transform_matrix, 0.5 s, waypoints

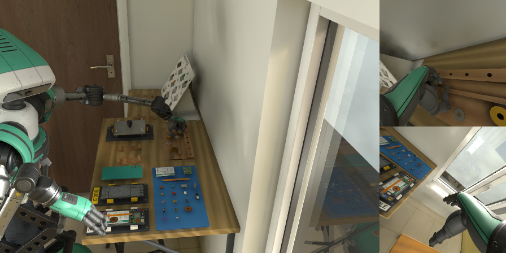R 322 -435 1029, 0 0 -100, 100 0 0, 96, tips 15 -12 123, 21 106 124, 4 106 125, -13 107 122, -28 104 102. L 669 315 873, 0 -1 -100, -82 -58 0, 15, tips 17 -25 106, 17 -68 108, 6 -43 74, -10 -40 66, -21 -39 60. Base. Camera 507 -1190 1761, 13 87 -48, 99 -13 3
right matrix: 0.000 1.000 0.003 0.322 1.000 0.000 -0.001 -0.435 -0.001 0.003 -1.000 1.029; gripper: 0.096; thumb: 0.015 -0.012 0.123; index: 0.021 0.106 0.124; middle: 0.004 0.106 0.125; ring: -0.013 0.107 0.122; little: -0.028 0.104 0.102
left matrix: 0.577 -0.816 0.003 0.669 -0.816 -0.577 -0.011 0.315 0.011 0.004 -1.000 0.873; gripper: 0.015; thumb: 0.017 -0.025 0.106; index: 0.017 -0.068 0.108; middle: 0.006 -0.043 0.074; ring: -0.010 -0.040 0.066; little: -0.021 -0.039 0.060
base: 0.000 0.000 0.000

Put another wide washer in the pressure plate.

right matrix: 0.000 1.000 0.003 0.322 1.000 0.000 0.000 -0.435 0.000 0.003 -1.000 1.029
left matrix: 0.577 -0.817 0.004 0.669 -0.817 -0.577 -0.011 0.314 0.011 0.003 -1.000 0.857; middle: 0.006 -0.044 0.074; ring: -0.010 -0.041 0.065
